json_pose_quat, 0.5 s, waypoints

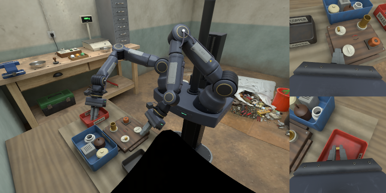R 578 -296 36, 49 28 -83, 50 -86 0, 11. L 466 1 49, 63 -25 -73, -37 -93 0, 0. Base. Camera 816 380 591, -59 -60 -54, -71 71 -2
{"right": {"position": [0.578, -0.296, 0.036], "rotation": [0.075, -0.922, -0.250, -0.285], "gripper": 0.011}, "left": {"position": [0.466, 0.001, 0.049], "rotation": [0.070, 0.914, -0.178, 0.358], "gripper": 0.000}, "base": [0.000, 0.000, 0.000]}

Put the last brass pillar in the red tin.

{"right": {"position": [0.578, -0.296, 0.033], "gripper": 0.026}, "left": {"position": [0.465, 0.001, 0.042], "rotation": [0.068, 0.917, -0.179, 0.350]}}
